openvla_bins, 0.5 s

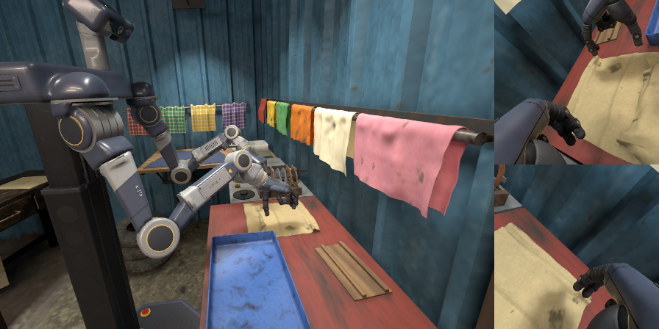R 113 152 820, 18 93 31, 95 -25 20, 80, tips 15 0 125, 24 95 125, 6 95 125, -10 40 66, -21 39 59. L 45 70 1028, 11 96 24, -82 -5 57, 39, tips 15 -20 124, 24 -74 125, 7 -74 125, -10 -40 66, -22 -39 60. Base. Camera 1290, -5 -96 -29

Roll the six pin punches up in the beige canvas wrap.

163 131 124 125 121 138 184 128 133 128 128 121 128 128 122 128 128 127 128 128 128 128 173 143 115 128 81 117 121 128 130 128 128 125 128 128 126 128 128 128 128 128 128 128 128 128 128
